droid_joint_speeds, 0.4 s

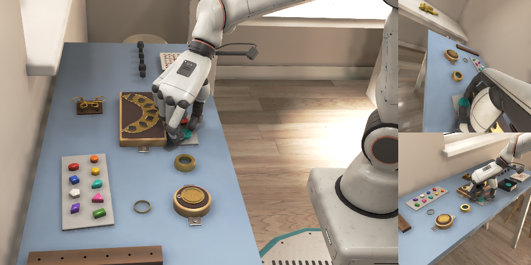R joints 27 6 114 24 75 -125, 527 -75 11, 3 4 -100, 57 82 5, 13, tips 25 41 155, 25 88 157, 9 62 92, -14 58 82, -31 59 74. Torso joints 292. Base. Camera 596 865 684, -9 -81 -57, -100 6 8

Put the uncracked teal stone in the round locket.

[0.00, -0.04, -0.05, -0.06, 0.08, 0.04, 1.00, 0.000, 0.000, 0.000, 0.000, 0.000, 0.000, 0.000, 0.000, 0.000, 0.000, 0.000, 0.000, 0.000, 0.000, 0.000, 0.000, 0.000, 0.000, 0.000]
